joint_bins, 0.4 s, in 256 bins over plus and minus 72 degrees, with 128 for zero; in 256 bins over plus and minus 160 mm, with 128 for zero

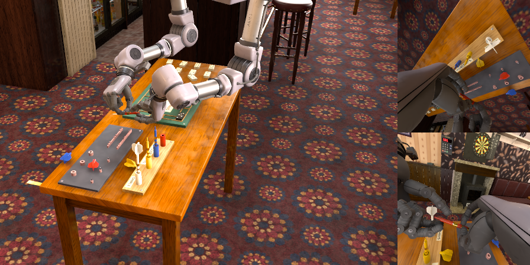R joints -13 -8 102 -152 45 167, 432 -23 189, 15 46 -87, 98 4 19, 0, tips 16 37 108, 21 54 110, 5 45 62, -12 43 56, -28 40 51. L joints 5 0 92 -145 102 -54, 419 27 210, 24 -89 -38, 47 -24 85, 18, tips 15 -30 124, 22 -63 125, 5 -63 125, -11 -40 66, -27 -38 59. Torso joints 657. Base. Camera 1235 1061 940, -63 -58 -52, -69 73 2

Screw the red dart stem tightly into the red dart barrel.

128 128 128 128 128 128 0 128 128 128 128 128 128 128 128 128 128 128 128 128 128 128 146 132 78 168 141 174 47 128 128 128 128 128 128 128 128 128 128 128 128 128 128 128 128 128 128 128
